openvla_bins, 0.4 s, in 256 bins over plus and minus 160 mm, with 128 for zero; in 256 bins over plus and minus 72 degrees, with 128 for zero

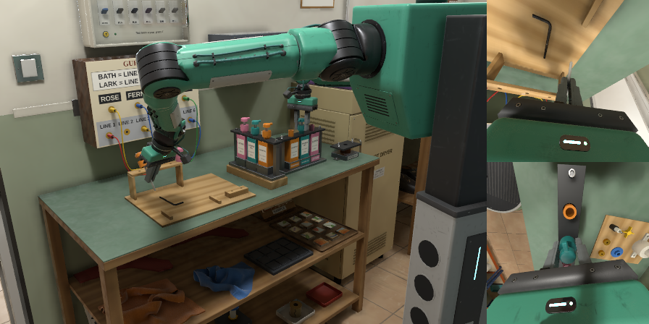R 233 -140 1714, 2 94 33, -80 -18 57, 31. L -298 50 1367, -39 77 50, -59 21 -78, 5. Base. Camera 594, -2 -95 -32

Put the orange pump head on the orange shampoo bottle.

128 129 128 130 210 156 49 165 113 134 143 93 95 0 128 128 128
